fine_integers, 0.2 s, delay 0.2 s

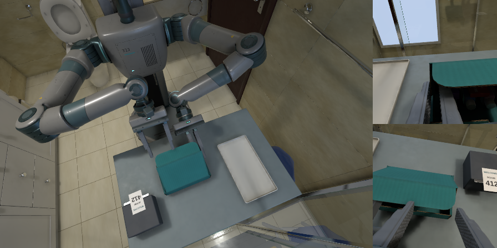R 639 -51 150, 58 0 -82, 0 -100 0, 76. L 702 91 85, 91 3 -41, 5 -100 5, 15. Base. Camera 903 -8 797, -46 12 -88, 35 93 -6
63901,-5078,15038,29921,40,9516,7581,70154,9084,8467,26192,1139,17034,1477,0,0,0

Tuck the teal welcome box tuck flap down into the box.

63944,-5117,15026,29903,11,9489,7577,66081,9539,8433,26183,1140,17030,1477,-1,6,3
